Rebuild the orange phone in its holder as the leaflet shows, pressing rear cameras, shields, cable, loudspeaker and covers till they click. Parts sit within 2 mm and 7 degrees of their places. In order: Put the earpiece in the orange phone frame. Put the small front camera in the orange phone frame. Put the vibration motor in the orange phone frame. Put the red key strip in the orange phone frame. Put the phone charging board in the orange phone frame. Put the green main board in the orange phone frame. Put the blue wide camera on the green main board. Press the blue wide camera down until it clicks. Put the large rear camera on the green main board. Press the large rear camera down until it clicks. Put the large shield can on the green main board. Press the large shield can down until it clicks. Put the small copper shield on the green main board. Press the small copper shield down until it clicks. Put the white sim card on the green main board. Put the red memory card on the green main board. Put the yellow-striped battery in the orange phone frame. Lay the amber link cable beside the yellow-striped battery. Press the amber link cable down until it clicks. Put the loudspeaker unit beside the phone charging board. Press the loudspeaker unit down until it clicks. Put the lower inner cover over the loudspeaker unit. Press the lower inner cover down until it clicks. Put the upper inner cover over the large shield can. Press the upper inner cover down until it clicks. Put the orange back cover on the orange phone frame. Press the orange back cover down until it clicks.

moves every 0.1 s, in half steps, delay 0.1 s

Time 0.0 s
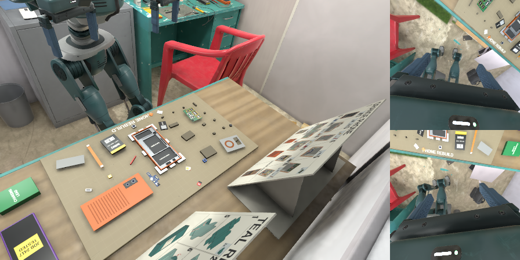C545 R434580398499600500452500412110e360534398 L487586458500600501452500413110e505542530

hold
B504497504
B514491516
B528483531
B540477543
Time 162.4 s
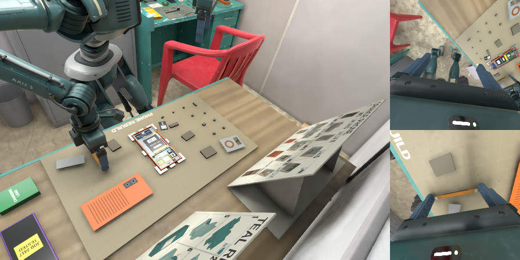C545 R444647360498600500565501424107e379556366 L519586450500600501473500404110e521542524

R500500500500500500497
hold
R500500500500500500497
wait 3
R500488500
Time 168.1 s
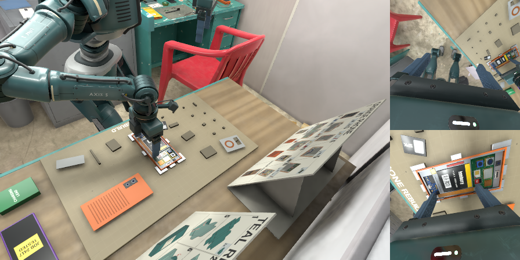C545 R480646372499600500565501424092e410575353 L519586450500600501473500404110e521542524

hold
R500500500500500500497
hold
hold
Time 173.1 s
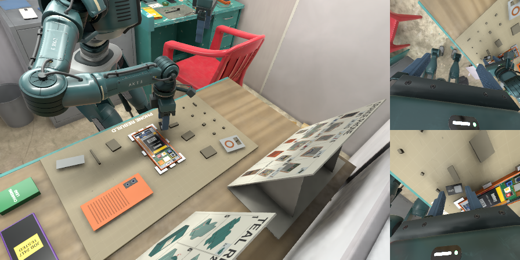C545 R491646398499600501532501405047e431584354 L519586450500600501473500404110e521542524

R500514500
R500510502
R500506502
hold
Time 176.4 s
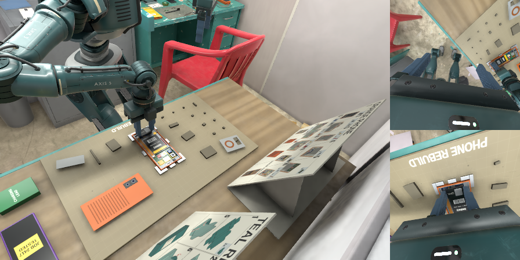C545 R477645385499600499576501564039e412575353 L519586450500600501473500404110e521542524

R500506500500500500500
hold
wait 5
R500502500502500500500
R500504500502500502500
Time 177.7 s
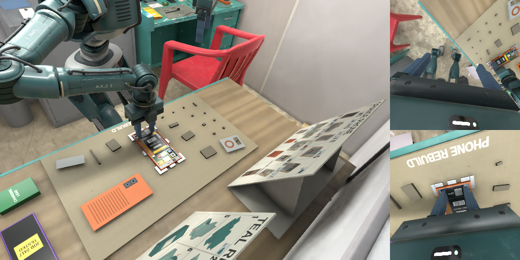C545 R477646385498600500576501564039e412576353 L519586450500600501473500404110e521542524

hold
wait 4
R500500500500500500510
R500500500500500500505
hold
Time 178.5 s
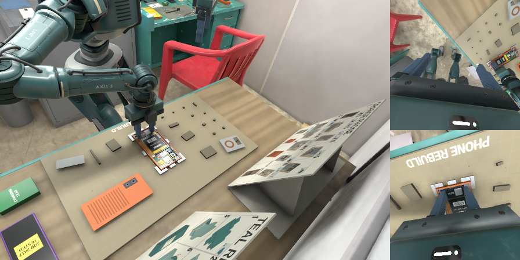C545 R477646385498600500576501564045e412576353 L519586450500600501473500404110e521542524

hold
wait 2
R500496500
R500492500
hold
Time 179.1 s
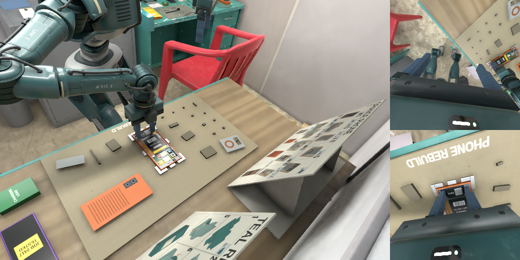C545 R477646385498600500576501564044e412576353 L519586450500600501473500404110e521542524

R500498500498500498500
R500500500498500496468
R500500500500500498500
hold
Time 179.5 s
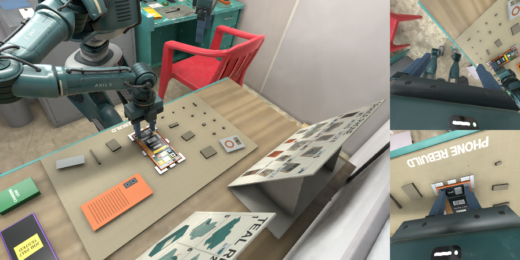C545 R477645385500600499576500564035e411575353 L519586450500600501473500404110e521542524

hold
hold
hold
R500502500
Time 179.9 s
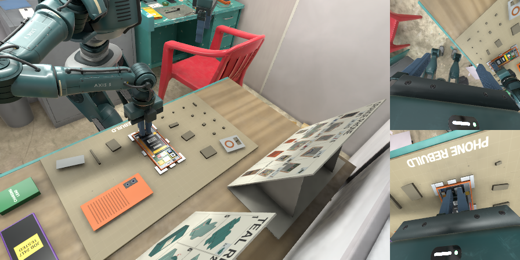C545 R477645385500600500576500564012e411575353 L519586450500600501473500404110e521542524

R500504500
R500508500
R500510500
R500512500
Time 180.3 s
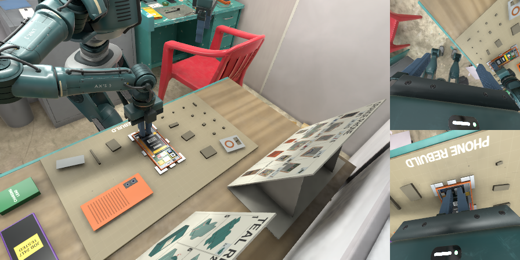C545 R477646385500600500576500564012e412575353 L519585450500600500473500404110e521542524

R500516500
R500520500
R500522500
hold
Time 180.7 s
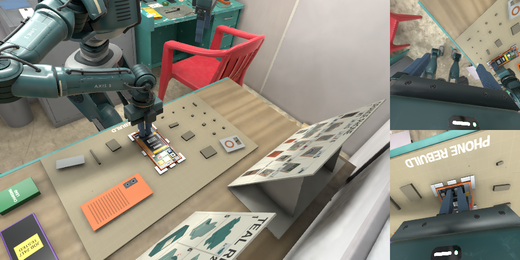C545 R477646385500600499576500564012e412576353 L519585450500600500473500404110e521542524

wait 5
R500508500
R498494500
R494484498
R484478491500502500540
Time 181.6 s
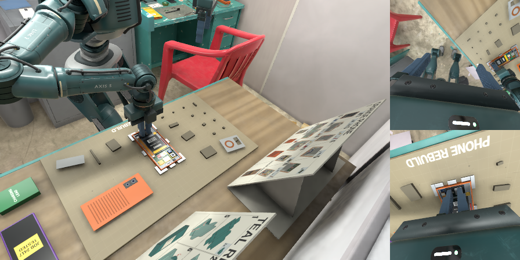C545 R477645385499600500576500564012e411575353 L520586450500600501474501404110e521542524

R463484477500508500540
R439490460500512500540
R420496447500516500540e401450525
R406498441500518500540e393450540
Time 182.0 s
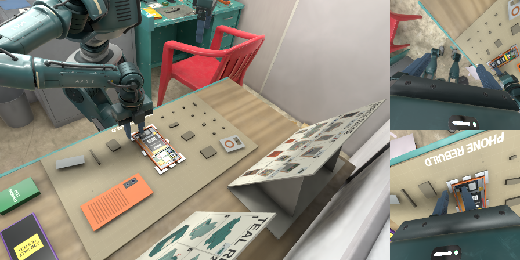C545 R468643379499600500580501560037e402570355 L519585450500600501473500404110e521542524

R402500439500518500540
R400500435500518500533
R400500435500520500500
R402500437500520500500
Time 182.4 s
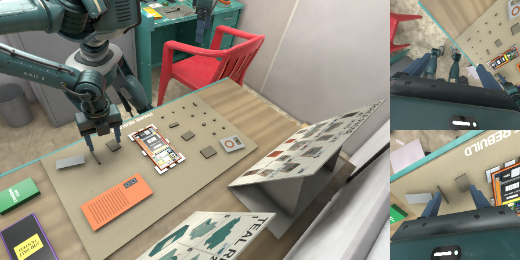C545 R447642365500600500588500548073e380559365 L519585450500600500473500404110e521542524

R412502445500516500500
R428504454500514502500e461486539
R453510468500510502500e477496521
R475516483
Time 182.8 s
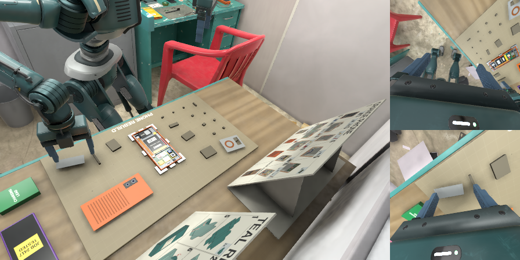C545 R429643354499600500593501537083e368551376 L519585450500600500473500404110e521542524

R490516494
R498512498
hold
hold
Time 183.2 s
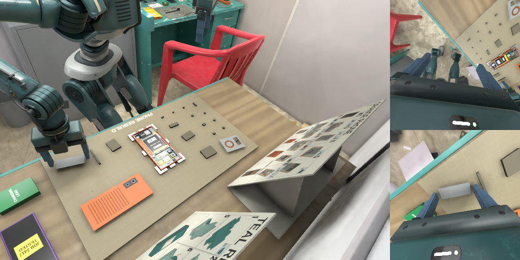C545 R427646353499600500593501537083e368551376 L519586450500600501473500404110e521542524

hold
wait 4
R500504500
R500508498
R500508498500502500500
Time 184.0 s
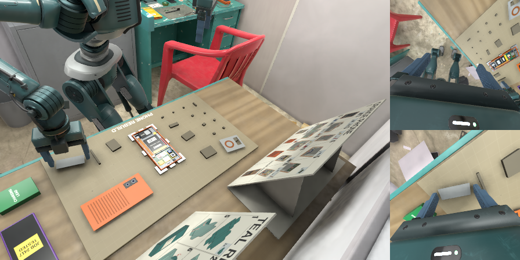C545 R428646353499600500593501537083e368552376 L519586450500600501473500404110e521542524

R500506498
R498504500
hold
R500500500
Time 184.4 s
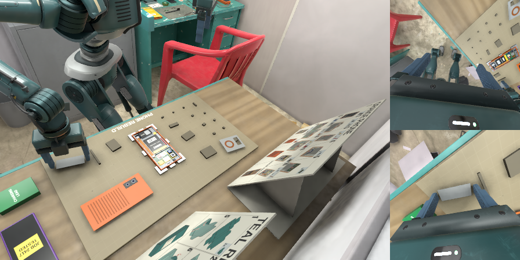C545 R427647353499600500593501536083e368552375 L519586450500600501473500404110e521542524

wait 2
R500500500500500500497
hold
R500500500500500500497
hold
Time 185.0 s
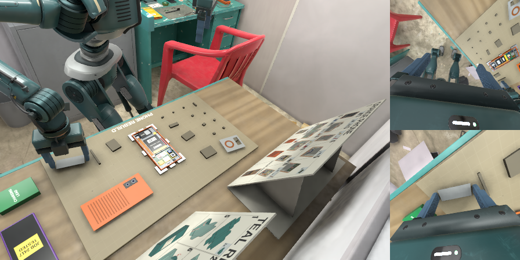C545 R427647353499600500593501536077e368552375 L519586450500600501473500404110e521542524

R500500500500500500497
hold
R500500500500500500497
hold
hold
R500500500500500500497
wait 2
R500490500
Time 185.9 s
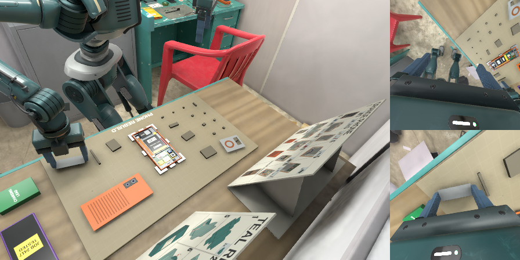C545 R427647353499600500593501536074e368552375 L519586450500600501473500404110e521542524

R500478500
R506476504500498500500
R516480511500496500500
R537488523500492500500
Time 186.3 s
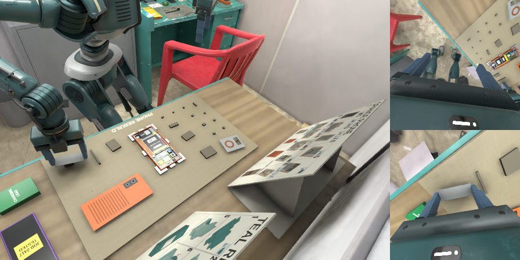C545 R428644353499600500593501536074e368551377 L519586450500600501473500404110e521542524

R561494538500488500500
R582498553500484500500
R594498561502482500500
R598500563502482500500e572550440
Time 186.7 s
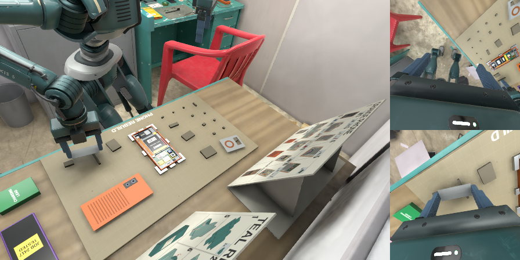C545 R440642361499600499590501544074e373553371 L519586450500600501473500404110e521542524

R600500563500482500500
R600500563500480500500
R598500563500480498500
R586502557500484498500
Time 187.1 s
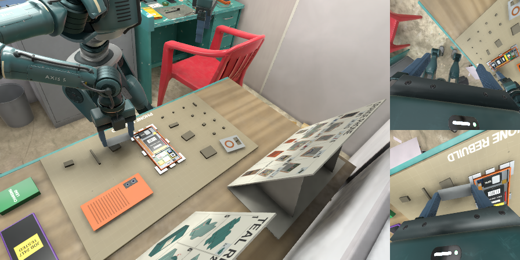C545 R461642374499600500583501556074e391565358 L519586450500600501473501404110e521542524

R572502546500486500500
R549508530502490500500
R526512515
R508514506
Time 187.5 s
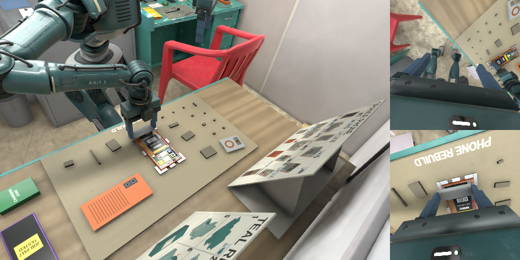C545 R476643384499600501577500564074e409574353 L520586450500600501473500404110e521542524

R502510502
R500506500
hold
hold
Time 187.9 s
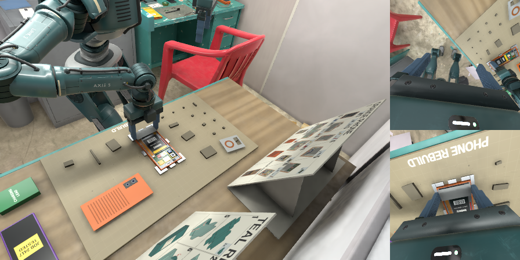C545 R477645385499600501577500564074e411575353 L519586450500600501473500404110e521542524

R500500500
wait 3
R500500500498500500500
R500502500
hold
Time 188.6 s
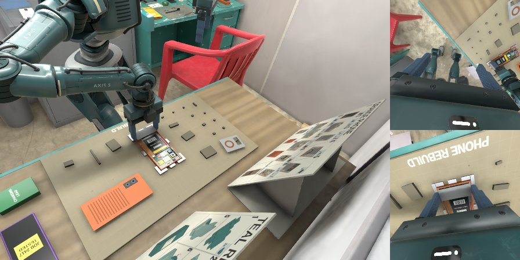C545 R477645385500600500577500564074e411575353 L519586450500600501473500404110e521542524

R500502500
R500502500
hold
R500502500
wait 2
